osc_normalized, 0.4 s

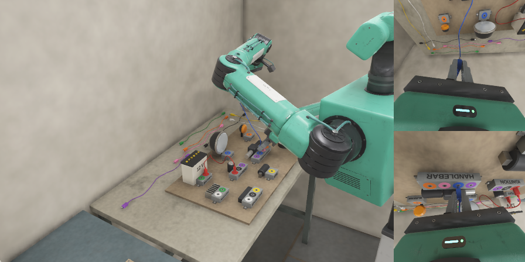R 576 -141 917, 54 32 -78, -50 86 0, 11. L 686 -146 1218, 44 -2 -90, 6 100 1, 11. Base. Camera -281 982 1740, 68 -58 -46, -67 -74 -6

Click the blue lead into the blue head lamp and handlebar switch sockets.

[0.003, 0.003, -0.060, 0.004, -0.009, 0.001, 1.00, -0.004, 0.001, 0.003, 0.000, 0.000, 0.000, 1.00, 0.000, 0.000, 0.000]
